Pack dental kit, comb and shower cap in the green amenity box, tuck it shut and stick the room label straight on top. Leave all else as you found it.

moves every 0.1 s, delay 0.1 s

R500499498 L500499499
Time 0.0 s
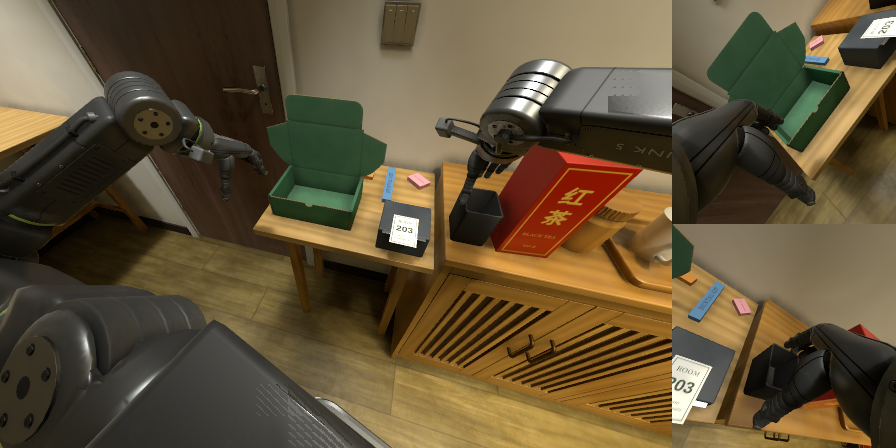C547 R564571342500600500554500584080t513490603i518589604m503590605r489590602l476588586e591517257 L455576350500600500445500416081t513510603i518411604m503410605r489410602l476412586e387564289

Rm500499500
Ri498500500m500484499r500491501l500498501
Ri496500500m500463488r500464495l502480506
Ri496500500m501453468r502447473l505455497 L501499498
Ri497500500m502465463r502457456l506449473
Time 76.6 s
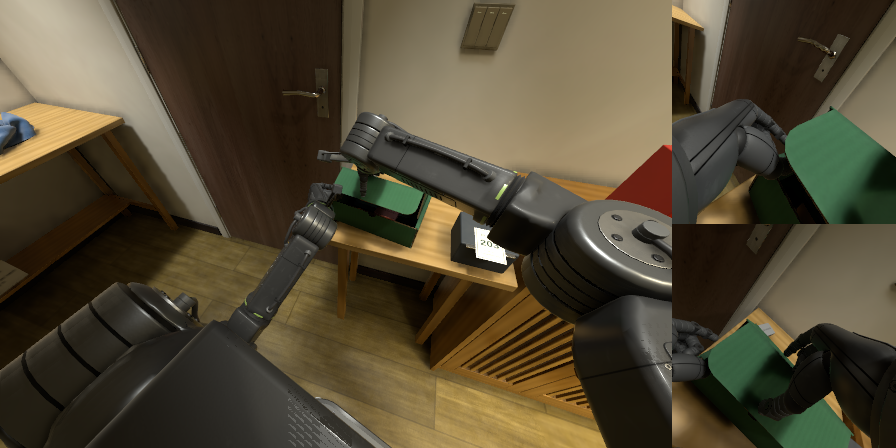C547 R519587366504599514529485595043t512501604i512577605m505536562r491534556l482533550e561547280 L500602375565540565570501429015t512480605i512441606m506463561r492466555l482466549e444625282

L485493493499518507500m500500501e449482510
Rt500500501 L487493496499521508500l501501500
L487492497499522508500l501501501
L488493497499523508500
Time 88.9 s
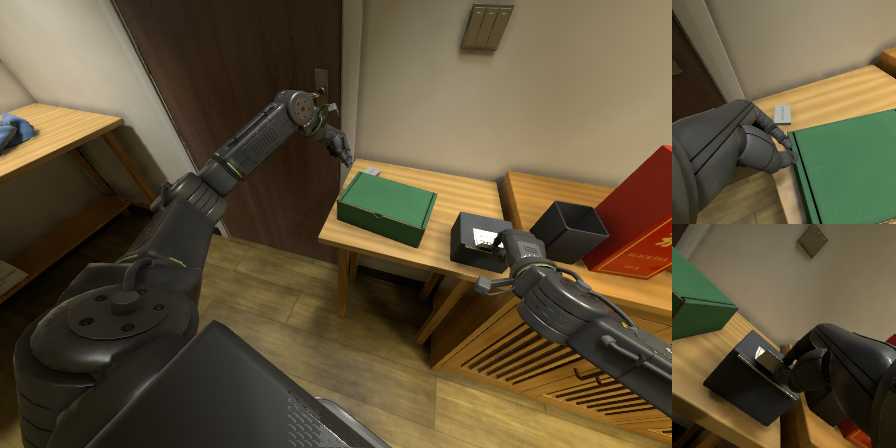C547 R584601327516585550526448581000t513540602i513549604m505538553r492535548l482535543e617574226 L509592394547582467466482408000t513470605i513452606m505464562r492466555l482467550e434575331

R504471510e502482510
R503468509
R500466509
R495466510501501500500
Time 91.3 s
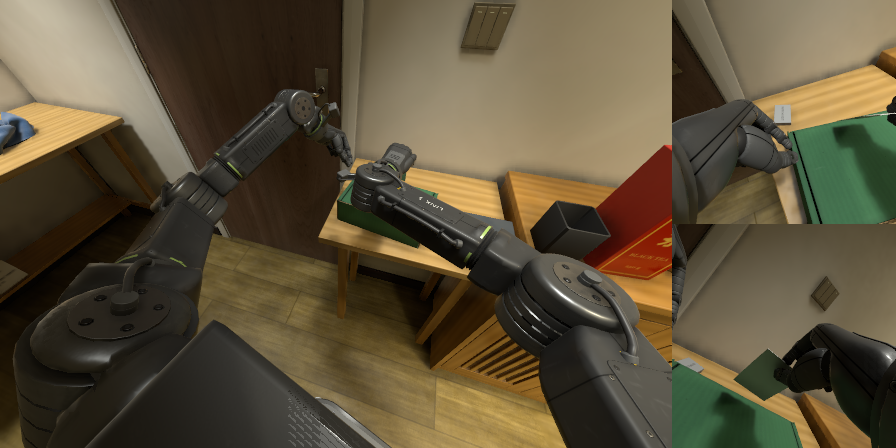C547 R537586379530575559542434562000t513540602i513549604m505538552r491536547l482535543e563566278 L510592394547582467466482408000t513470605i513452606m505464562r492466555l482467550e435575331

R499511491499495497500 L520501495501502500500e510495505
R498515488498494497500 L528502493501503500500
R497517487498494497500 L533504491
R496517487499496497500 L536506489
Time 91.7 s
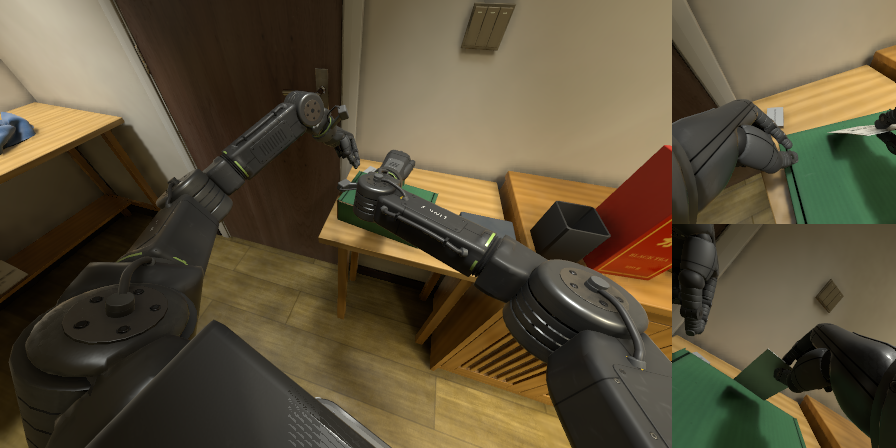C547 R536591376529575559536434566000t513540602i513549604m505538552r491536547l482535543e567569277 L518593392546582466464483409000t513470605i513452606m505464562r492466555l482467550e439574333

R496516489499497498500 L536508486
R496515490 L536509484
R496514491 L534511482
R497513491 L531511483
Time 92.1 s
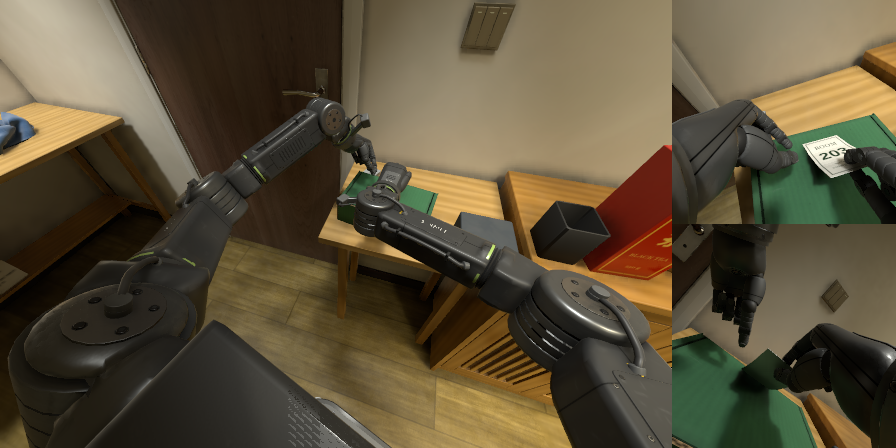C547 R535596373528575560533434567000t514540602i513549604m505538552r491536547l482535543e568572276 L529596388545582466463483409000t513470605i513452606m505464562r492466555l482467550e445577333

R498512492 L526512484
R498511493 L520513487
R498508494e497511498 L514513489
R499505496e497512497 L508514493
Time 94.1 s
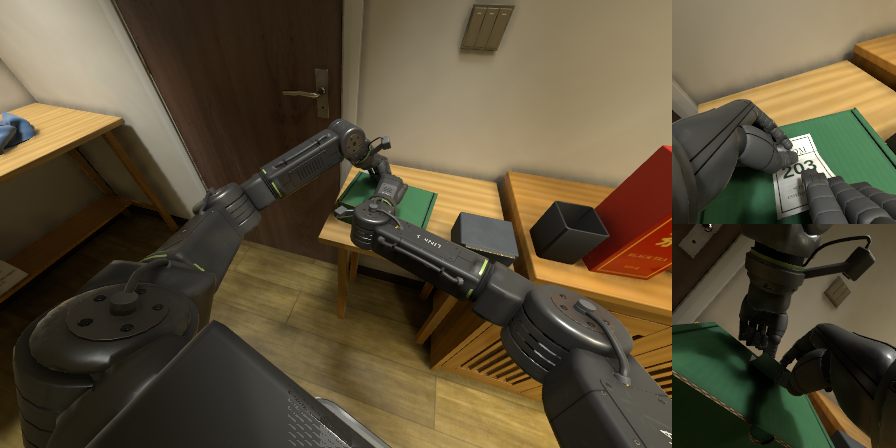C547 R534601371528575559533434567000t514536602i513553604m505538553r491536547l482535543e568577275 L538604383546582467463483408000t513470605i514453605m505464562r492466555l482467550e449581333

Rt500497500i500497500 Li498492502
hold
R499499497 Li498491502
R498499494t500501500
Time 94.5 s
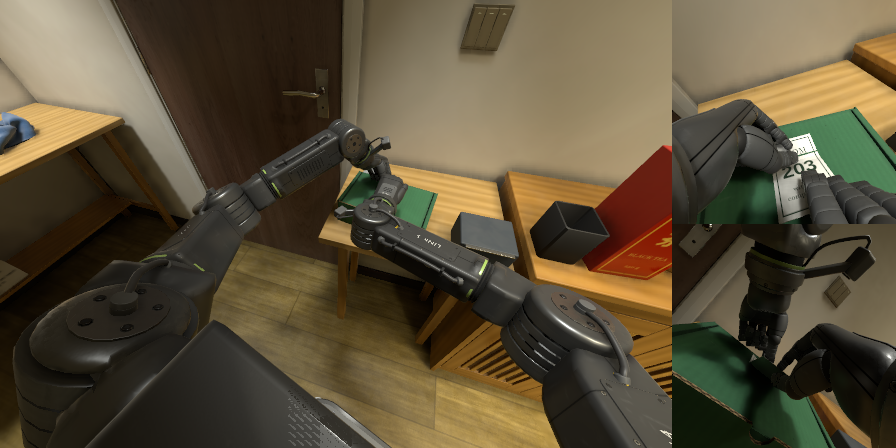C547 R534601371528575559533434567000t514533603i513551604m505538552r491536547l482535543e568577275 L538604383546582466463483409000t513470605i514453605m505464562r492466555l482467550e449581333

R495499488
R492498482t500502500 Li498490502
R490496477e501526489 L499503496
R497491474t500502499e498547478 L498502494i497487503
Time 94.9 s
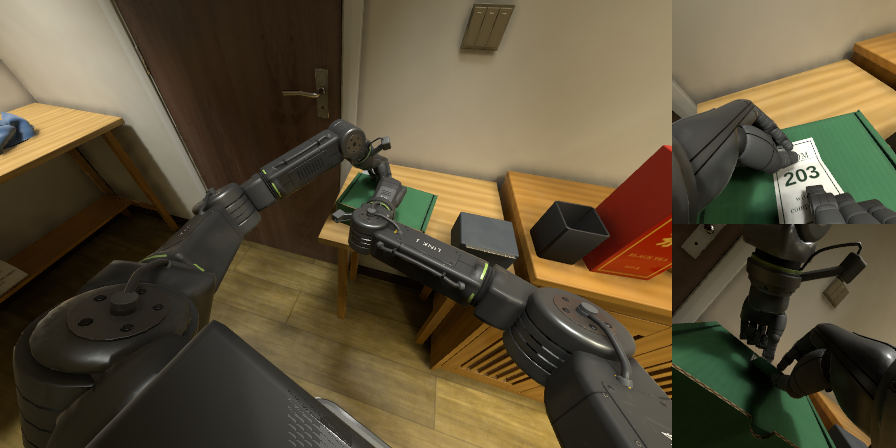C547 R532601366528575560533434567000t514534603i513551604m505538552r491536547l482535543e569579273 L538604383546582466463483409000t513470605i514455604m505464562r492466555l482467550e449581332

R510486472t500495500i500503500m500500502r500500501l500500501e500557470 L496502489i497486503
R527481471t499484501i499511501m500499504r500500503l500498502e506551467 L495503484i497487502
R538478471t499479502i499516501m500499507r500499503l501498505e514540468 L493505479
R545476471t499483501m500500504r500498505l500499503e520529470 L490506476i498495501
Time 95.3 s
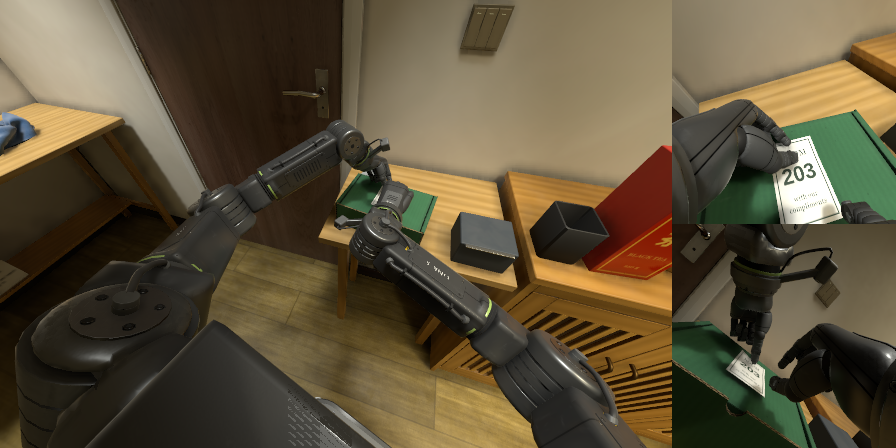C547 R537595357527576559533435568015t513521604i513560605m505537557r491535549l482533545e570596264 L536603379547582467463484408005t513470605i512441607m505464562r492466555l482467550e445582332

R550475471t500490500m500500505r500500503e525521471 L489508473498501501500i499501500
R552475471t500495500i500503500r500501503l500500501e528514472 L488509472i499506499
R550476472m500500503r500500502e528508475 L489508473i499511498
R546479475r500500502l501500501e527504477 L490504476i499512498
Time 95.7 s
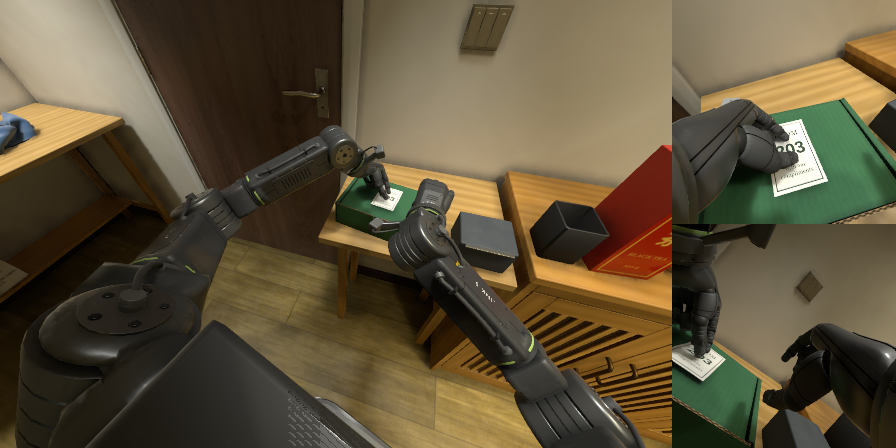C547 R553587348528575560533434568028t513511604i512568605m505537561r491535553l482533548e579602254 L533603372547582468463485408006t513470605i513440607m505464562r492466555l482467550e438583330

R535483481l501500501 L491495482t500506500i499506498
R521490488r500500501l500500501 L490483490t500511500i498498498
R509495494r500499501l500500501 L484470501t500513500i499490498
Rl500500501 L473464510i500491500
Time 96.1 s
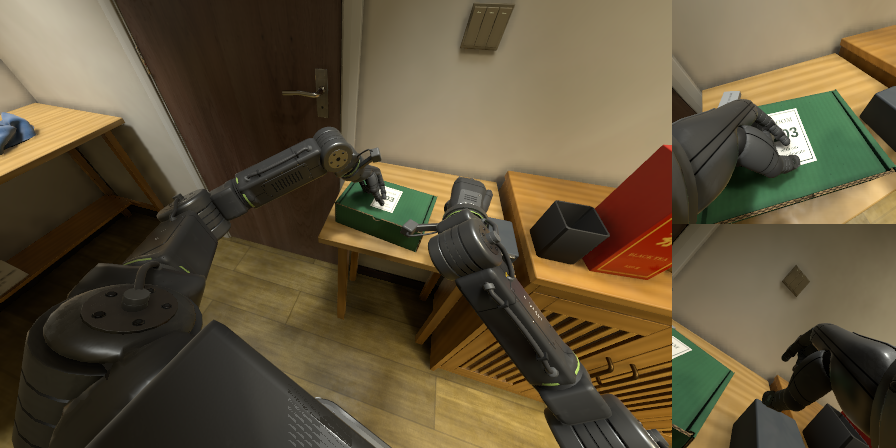C547 R561583343528575560533434567029t513510604i512568605m505537562r491535555l482533549e584602250 L529600368546582466463483409014t513479605i512442605m505464562r492466555l482467550e434581329

L462465517
L454468522
L451472524
L454476522t500501500e477480495
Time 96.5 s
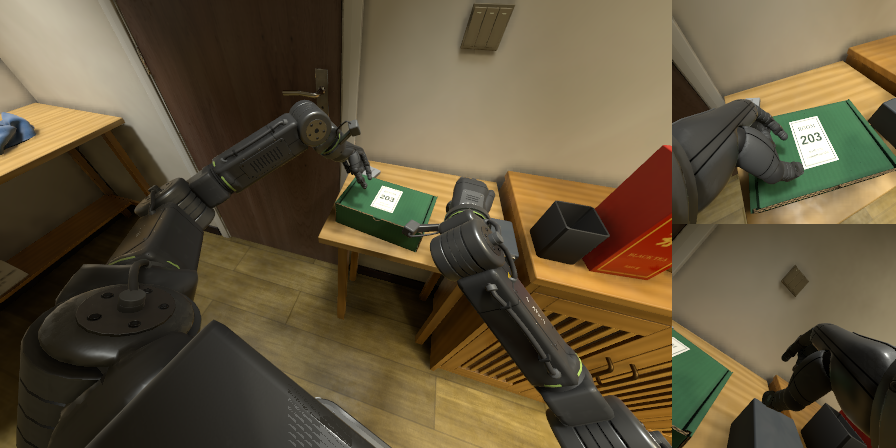C547 R562583343528575560533434567029t513510604i512568605m505537562r491534555l482533549e584602250 L516589374546582466463482409021t513484605i513437605m505464562r492466555l482467550e427575328

L464482516e481481496
L479489509
hold
hold
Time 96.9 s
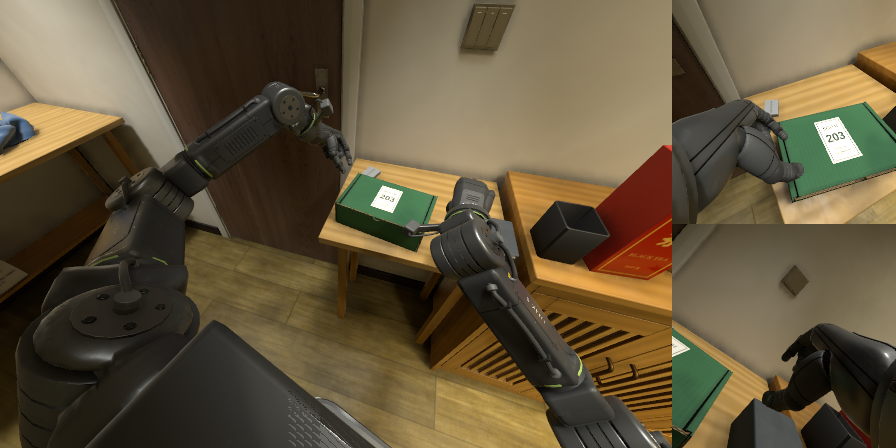C547 R562583343529575560533434567029t513510604i512568605m505537562r491534555l482533549e585602250 L506584379546582465463482409022t513484605i513437605m505464562r492466555l482467550e422569327

hold
hold
hold
hold
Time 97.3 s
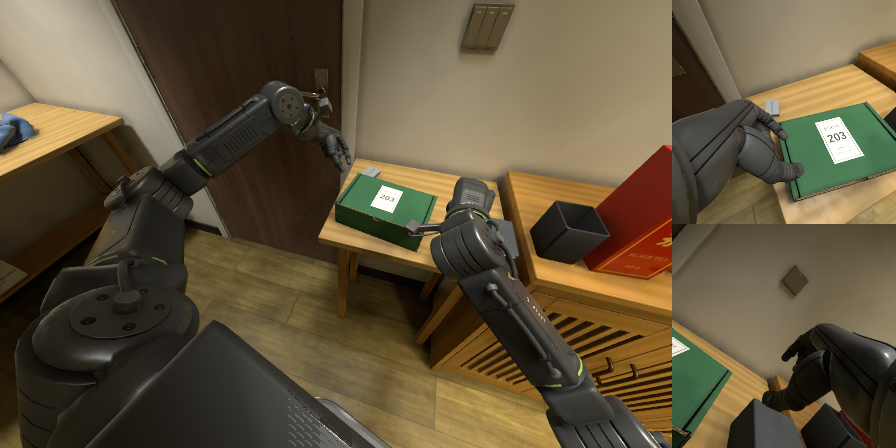C547 R562583343529575559533434567029t513510604i512568605m505537562r491534555l482533549e585602250 L506584379546582465463482409022t513484605i513437605m505464562r492466555l482467550e422569327

hold
hold
hold
hold
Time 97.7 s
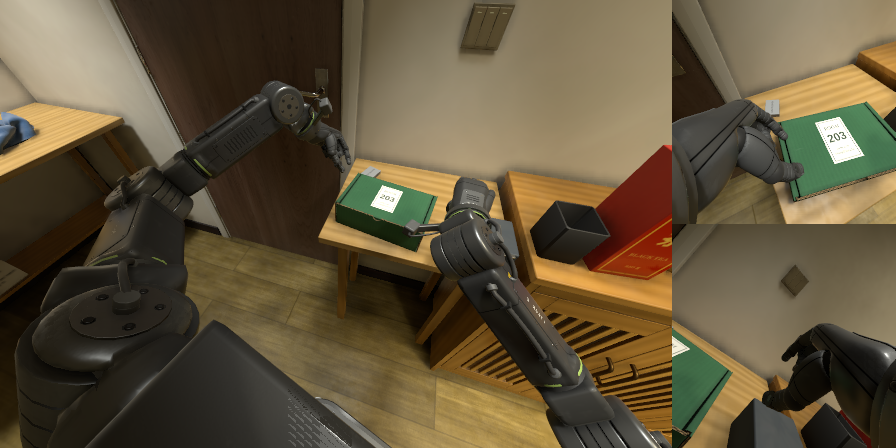C547 R562583343529575559533434567029t513510604i512568605m505537562r491534555l482533549e585602250 L506584379546582465463482409022t513484605i513437605m505464562r492466555l482467550e422569327

done
